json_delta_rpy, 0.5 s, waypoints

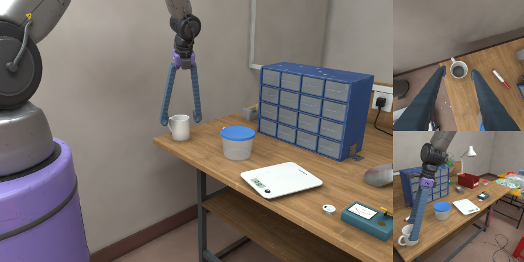R 743 420 99, 13 29 -95, 91 -42 -1, 115. Camera -43 -673 569, 58 73 -37, 78 -63 -2

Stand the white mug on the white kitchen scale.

{"arm": {"position": {"x": 4.5, "y": 10.2, "z": -31.0}, "rotation": {"roll": 0.1, "pitch": -0.4, "yaw": 0.0}, "grip": 0.51}}
